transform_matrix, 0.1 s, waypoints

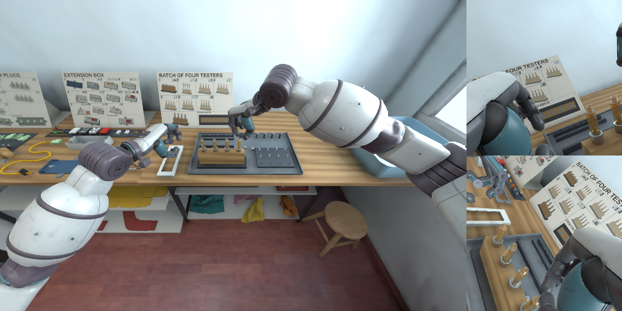R 722 -26 163, 0 1 -100, 77 64 1, 0, tips 24 47 133, 28 66 136, 9 54 84. L 703 218 134, 45 -39 -80, -85 7 -51, 10, tips 24 -36 133, 26 -80 135, 9 -54 92. Base. Head 0 45. Camera 231 0 545, 71 0 -71, 0 -100 0
right matrix: -0.643 0.766 0.003 0.722 0.766 0.643 0.005 -0.026 0.002 0.006 -1.000 0.163; gripper: 0.000; thumb: 0.024 0.047 0.133; index: 0.028 0.066 0.136; middle: 0.009 0.054 0.084
left matrix: -0.260 -0.854 0.450 0.703 -0.916 0.070 -0.395 0.218 0.306 -0.515 -0.801 0.134; gripper: 0.010; thumb: 0.024 -0.036 0.133; index: 0.026 -0.080 0.135; middle: 0.009 -0.054 0.092
base: 0.000 0.000 0.000
head: 0.000 0.786

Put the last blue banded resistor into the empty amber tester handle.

right matrix: -0.641 0.767 0.010 0.723 0.768 0.641 0.010 -0.025 0.001 0.014 -1.000 0.159; thumb: 0.024 0.050 0.132; index: 0.029 0.063 0.134
left thumb: 0.024 -0.037 0.133; middle: 0.008 -0.054 0.092
head: -0.007 0.786
